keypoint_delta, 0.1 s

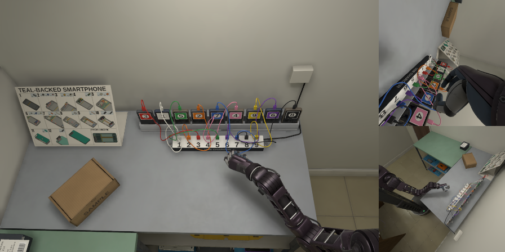R 90 1078 522, 2 46 89, -100 -5 5, 7, tips 14 25 91, 15 53 92, 5 36 62, -9 34 56, -18 33 50. Base. Camera 1240, -7 85 52, 100 8 0

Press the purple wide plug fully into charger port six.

R505491487496500501505501500t500499499i500500500m500500499l500500500 B500500500
